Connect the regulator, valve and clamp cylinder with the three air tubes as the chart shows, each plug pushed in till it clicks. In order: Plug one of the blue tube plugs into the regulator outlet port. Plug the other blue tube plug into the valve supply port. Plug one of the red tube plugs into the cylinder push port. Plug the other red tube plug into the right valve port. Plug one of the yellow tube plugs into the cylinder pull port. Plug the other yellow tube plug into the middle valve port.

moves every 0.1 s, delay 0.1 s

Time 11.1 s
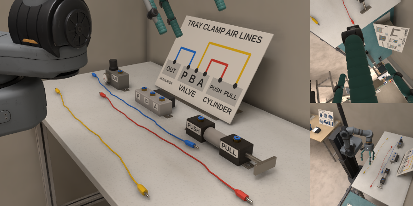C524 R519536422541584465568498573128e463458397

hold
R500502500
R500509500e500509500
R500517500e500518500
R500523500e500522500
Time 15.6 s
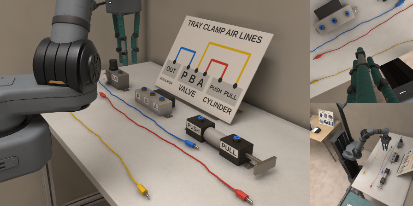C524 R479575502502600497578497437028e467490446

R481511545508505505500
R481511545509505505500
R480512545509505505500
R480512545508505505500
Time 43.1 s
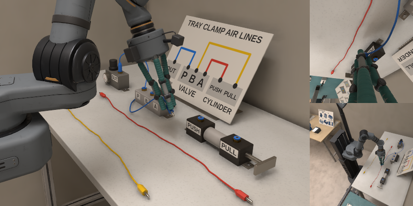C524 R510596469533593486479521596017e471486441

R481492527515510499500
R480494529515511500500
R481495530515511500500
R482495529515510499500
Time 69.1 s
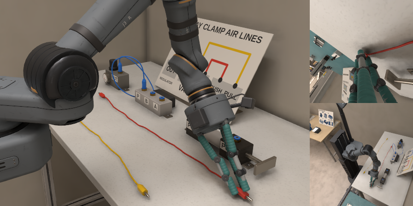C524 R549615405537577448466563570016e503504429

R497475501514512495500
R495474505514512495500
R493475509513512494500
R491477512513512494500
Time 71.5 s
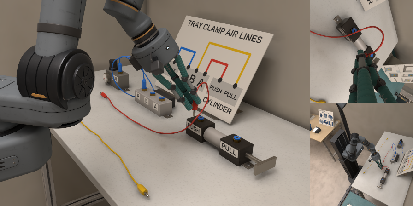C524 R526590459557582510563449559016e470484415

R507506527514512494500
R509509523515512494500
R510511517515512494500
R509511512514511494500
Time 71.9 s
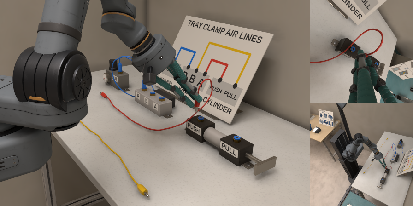C524 R529594471567573515566432532016e471492427

R506509506511510496500
R503506503508507497500
hold
hold
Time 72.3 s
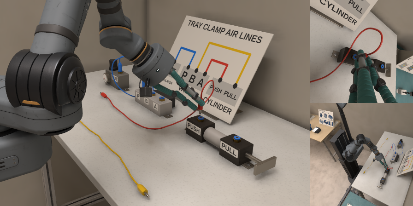C524 R531597473572568517566426516016e470496430

R500500499500500500500
hold
hold
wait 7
R501503500
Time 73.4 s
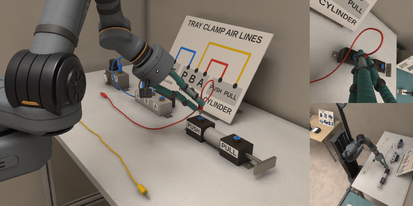C524 R531597473572567517566426516016e470497430

R502505500500500499500
R502506500
R501506500499500499500
R500507500
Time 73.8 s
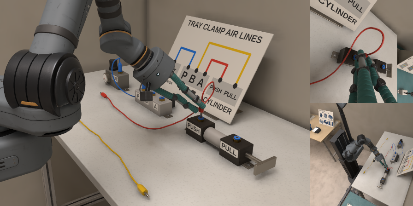C524 R532599473573567517565426516016e470498432

R500509500
R500511499
R500513499
R500513499
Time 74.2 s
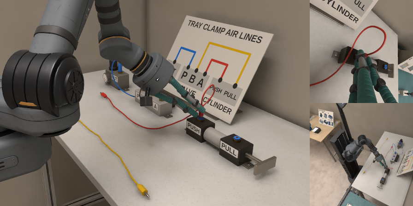C524 R531602473574565517563424516016e471502434

R501514499
R501511500
R501510500499500503500
hold
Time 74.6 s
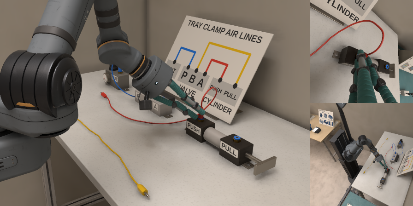C524 R531603473575565517563424515016e471503435

hold
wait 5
R501507500
R501504500
R501502500
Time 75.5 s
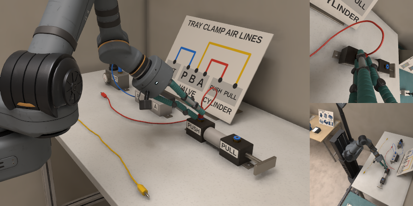C524 R531603473574565516563424515016e471503435

R501500500
R500499500
hold
hold
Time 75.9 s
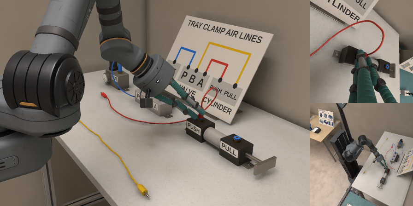C524 R531603473573567516565426516016e471502434

hold
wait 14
R500499499500500500512
hold
hold
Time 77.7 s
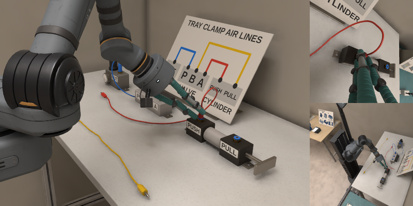C524 R531603473573567516565426516021e471501434

R500501500
hold
R497496500501502502500
R493490500503504506500
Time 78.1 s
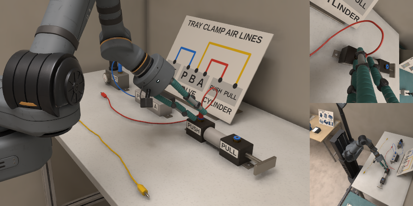C524 R531603472572567516565426516028e471501434

R485481500505507510500
R478475500506509513500
R470474506506510514500
R465476513506511515500
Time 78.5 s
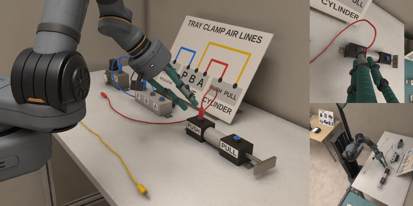C524 R522593473561578514579438501028e469490426

R463482521506511515500
R464489526507510515500
R465494529507510515500
R466498531506510515500
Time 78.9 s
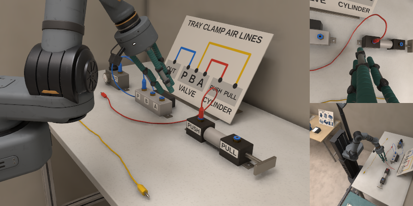C524 R506587482544589514589458483028e466485426

R467501534506510516500
R469503534507510516500
R471505534507510515500
R471506534507510515500
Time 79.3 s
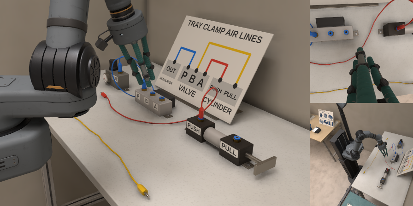C524 R493588495527595516592479468028e466486432

R472507534507510515500
R472509535508510515500
R473510534508510515500
R474511534507510515500
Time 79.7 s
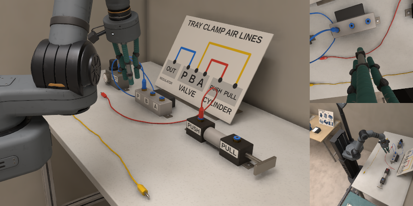C524 R479592511506597523587506452028e467490443

R475512534507510515500
R475514534508510515500e505518516
R476516534508510515500
R476518533508510515500
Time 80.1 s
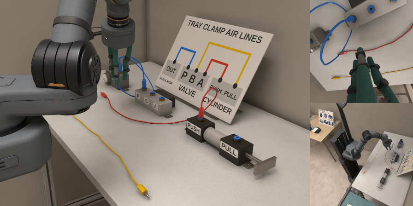C524 R469597524491595531577527442028e468495450

R478520532508510515500
R480522529508510515500
R485522523508511515500
R490520517508511515500
